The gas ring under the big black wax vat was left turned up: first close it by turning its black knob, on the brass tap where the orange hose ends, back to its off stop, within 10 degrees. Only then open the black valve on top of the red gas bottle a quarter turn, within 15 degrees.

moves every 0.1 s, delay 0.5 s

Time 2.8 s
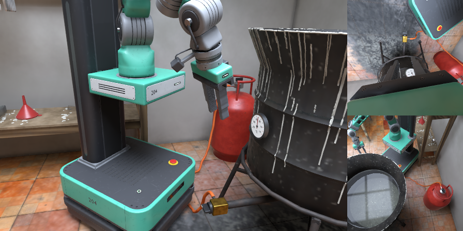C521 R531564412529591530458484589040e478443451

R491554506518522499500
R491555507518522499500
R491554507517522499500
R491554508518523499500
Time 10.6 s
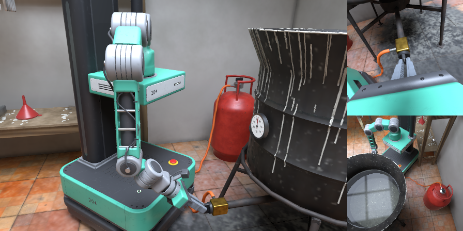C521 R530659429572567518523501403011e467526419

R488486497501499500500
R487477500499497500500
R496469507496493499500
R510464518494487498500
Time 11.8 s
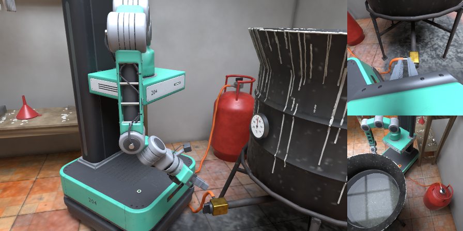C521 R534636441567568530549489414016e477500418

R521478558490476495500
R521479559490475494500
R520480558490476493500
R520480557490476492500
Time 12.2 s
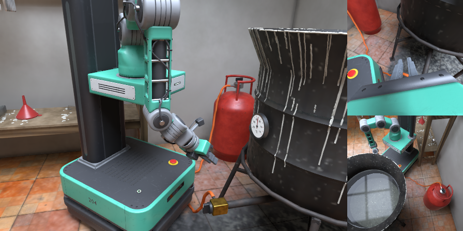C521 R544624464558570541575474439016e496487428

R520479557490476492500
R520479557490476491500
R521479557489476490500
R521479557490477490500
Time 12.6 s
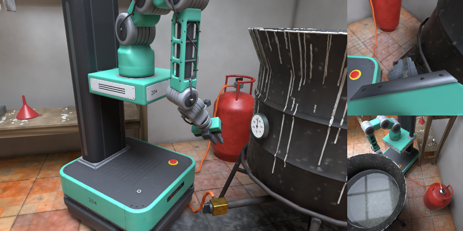C521 R552615489547573549588461473016e514476447

R522479557490477490500
R522479556489478490500
R520478556489478489500
R520477556489479488500
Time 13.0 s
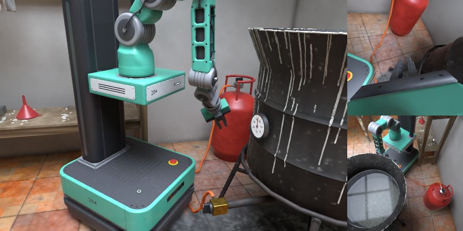C521 R560607513539576552585449511016e523465472

R519478556489480489500
R518477556489481489500
R517477557489481488500
R516477558488481487500
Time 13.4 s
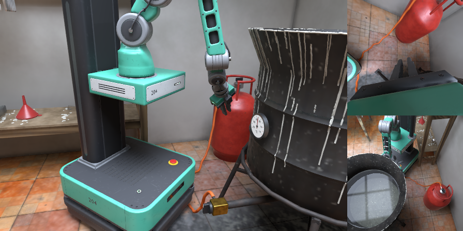C521 R569598536533579551568442545016e521457494

R515477558488482487500
R513477557488483487500
R513476558488483487500
R512477559488483487500
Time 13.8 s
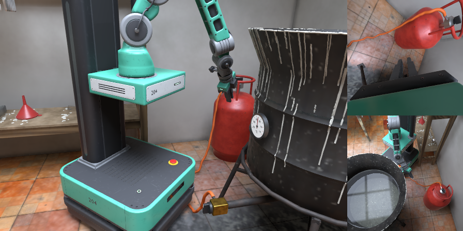C521 R577589560532582548541442571016e515452510

R511478559488484486500
R510480559487484486500
R510483559487485486500
R510487561487485485500
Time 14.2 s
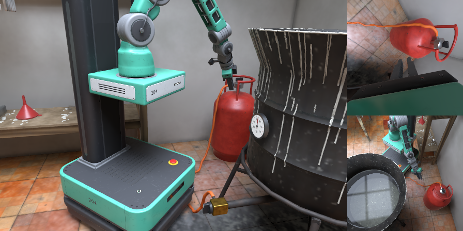C521 R583580584536583542510451587016e509452522

R509494558488485485500
R509500552490487486500
R509505542492489489500
R507509532494491491500
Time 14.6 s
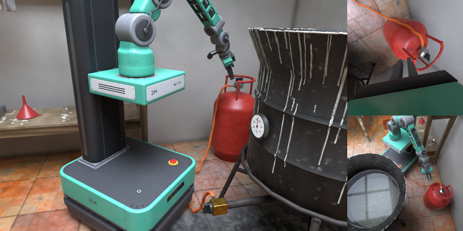C521 R588571609542583536481469593016e506457536

R506509521496494493500
R504507514498496495500
R503503507499498497500
hold
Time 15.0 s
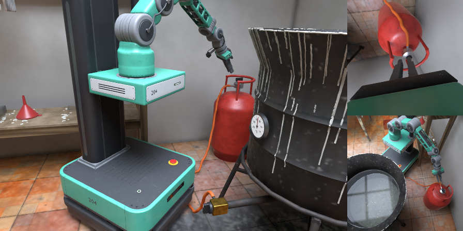C521 R591569632551580532458490590016e505471549

R501501500
hold
hold
hold
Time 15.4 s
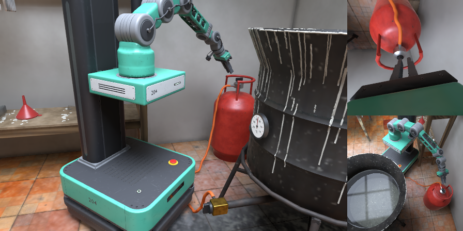C521 R593572641555577532450499587016e505479553

R504506502500501500494
R509512505500502500500
R513518507500503500494
R515519508501504500500
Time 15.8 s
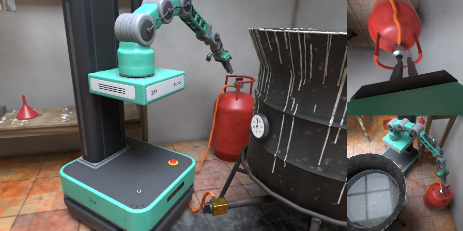C521 R593572641556577532450500587016e505479554

R513518507501502500497
R511515505
R508509504500500499497
R506508503500500499497
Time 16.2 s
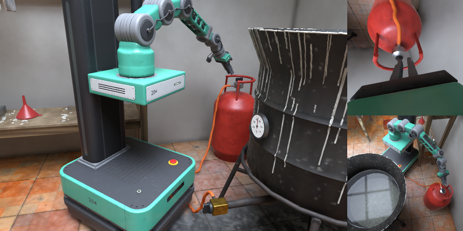C521 R596576642556577531452500588014e506487555

R504505499500500500497
R502500498501499499497
R501499496500498500500
R500499495500496500500
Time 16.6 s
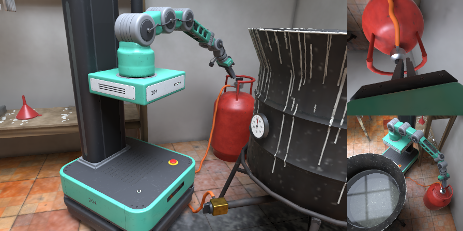C521 R601582645556577530454499589010e508499557

R500499494500493500500
R500500493500492500500
R500500493500492500500
R500500493500492500500
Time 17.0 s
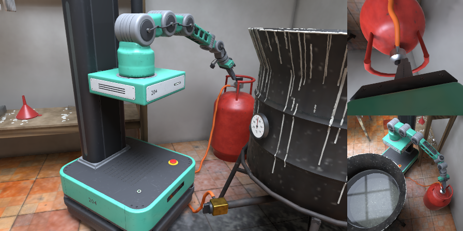C521 R602584645557577530454500589000e509500557

R499500493500491500500
R500500493500491501500
R500500493499491501500
R501500493499492500500
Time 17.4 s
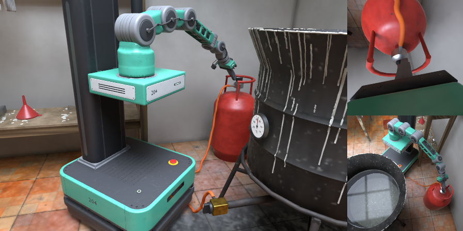C521 R602584643554576536445500584000e511493554

R501500493500492500500
R502500492500492500500
R503500492500492500500
R503500493499492500500
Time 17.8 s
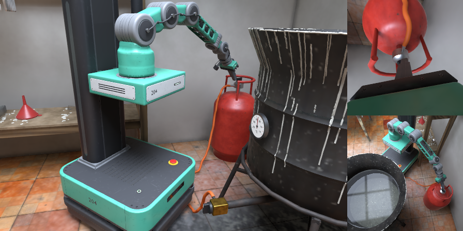C521 R602584641549576543435499576000e514489550

R504500493499492500500
R505500494499492500500
R506500495500492500500
R506500496500492500500
